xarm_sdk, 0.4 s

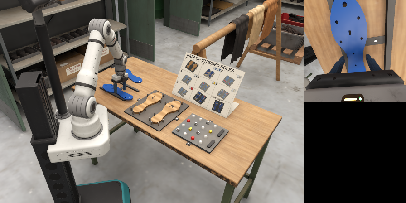R 259 449 21, -10 -8 -99, 80 58 -12, 68. Base. Camera 228 -1059 1022, 14 79 -59, 99 -17 0
arm.set_servo_cartesian([259.2, 448.5, 21.2, -172.9, 0.5, 125.8])
arm.set_gripper_position(524)
base.move(0.0, 0.0, 0.0)

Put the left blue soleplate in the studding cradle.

arm.set_servo_cartesian([258.2, 447.9, 10.5, -172.9, 0.5, 125.8])
base.move(0.1, 0.0, 0.0)
